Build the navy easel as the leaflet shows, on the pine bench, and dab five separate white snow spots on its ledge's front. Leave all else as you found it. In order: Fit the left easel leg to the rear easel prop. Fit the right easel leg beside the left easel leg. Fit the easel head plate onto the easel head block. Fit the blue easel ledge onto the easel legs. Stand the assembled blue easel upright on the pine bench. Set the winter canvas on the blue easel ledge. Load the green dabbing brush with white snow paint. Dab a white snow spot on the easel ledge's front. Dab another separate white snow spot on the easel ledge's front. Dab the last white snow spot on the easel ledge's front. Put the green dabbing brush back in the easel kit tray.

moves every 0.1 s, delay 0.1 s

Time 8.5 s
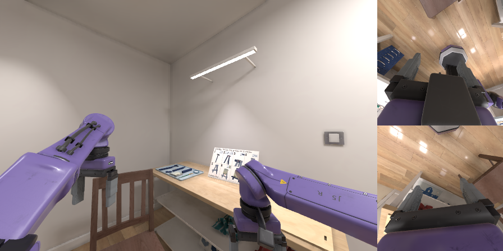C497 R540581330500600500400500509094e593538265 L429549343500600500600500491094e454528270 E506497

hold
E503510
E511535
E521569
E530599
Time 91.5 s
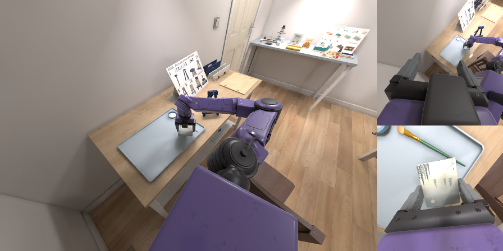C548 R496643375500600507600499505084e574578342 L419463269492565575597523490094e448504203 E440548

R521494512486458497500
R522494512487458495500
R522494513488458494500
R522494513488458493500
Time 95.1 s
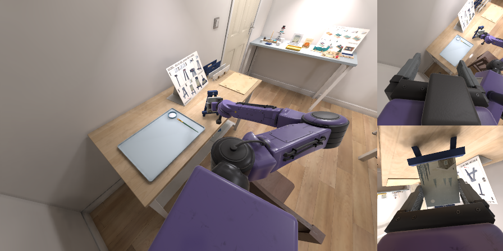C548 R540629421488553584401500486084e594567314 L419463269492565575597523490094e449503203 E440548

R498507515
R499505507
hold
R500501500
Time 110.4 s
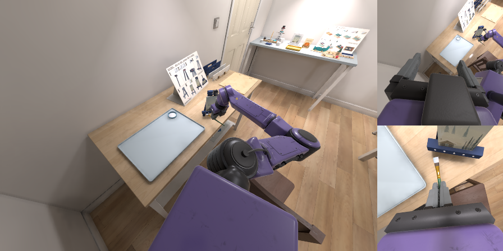C548 R533639396484595527586500550007e592590314 L419463269492565575597523490094e449503203 E440548

R429514504513482509500
R429513503512482510500
R429513503512482510500
R432515503511483511500
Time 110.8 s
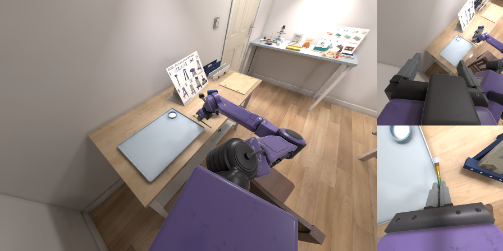C548 R511644397469589535575500566007e587595319 L419463269492565575597523490094e449503203 E440548

R438517503510484510500
R455521502507489508500
R473524501
R488522500
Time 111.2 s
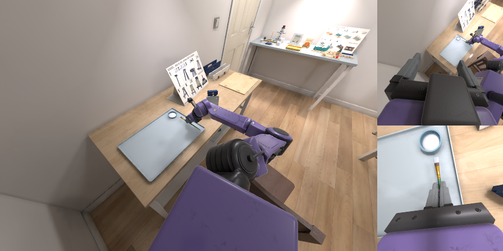C549 R495650398457582537565500576007e583600324 L419463269492565575597523490094e449503203 E440548

R496518500501499501500
hold
hold
hold
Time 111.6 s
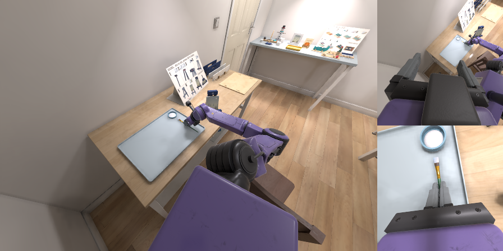C548 R493655398456582537565500576007e582601324 L419463269492565575597523490094e449503203 E440548

hold
R500500500500500500517
hold
hold
R500500500
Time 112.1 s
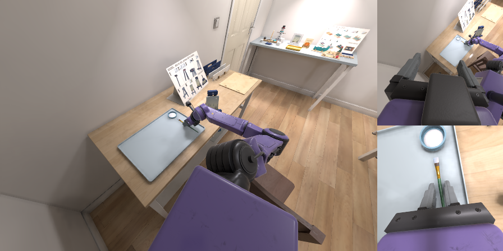C548 R493655398456582537565500576024e582601324 L419463269492565575597523490094e449503203 E440548

R500497500
R498481498
R495464495
R487452487
R479449479500500500540
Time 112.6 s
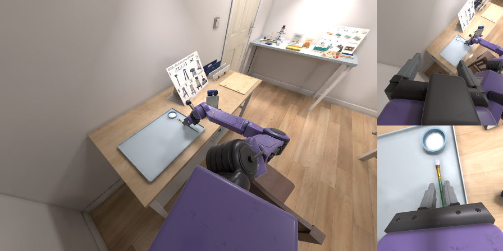C549 R493649397456582537565500576024e583599325 L419463269492565575597523490094e449503203 E440548

R472450472500500500540
R470451470500500500540
R468452468500500500534
R470455470
